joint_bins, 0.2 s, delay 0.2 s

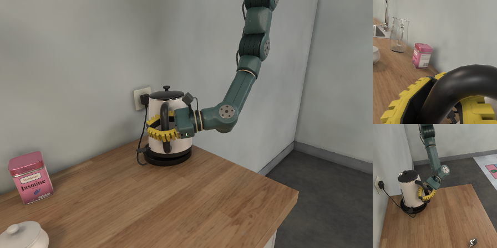R joints -7 -6 5 52 -115 -54 -76, 419 -96 159, 75 -65 -11, -52 -68 51, 0. Torso joints 622. Base. Camera 738 407 422, -63 -67 -40, -71 70 -4

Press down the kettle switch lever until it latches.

138 121 127 137 106 143 139 0 128 128 128 128
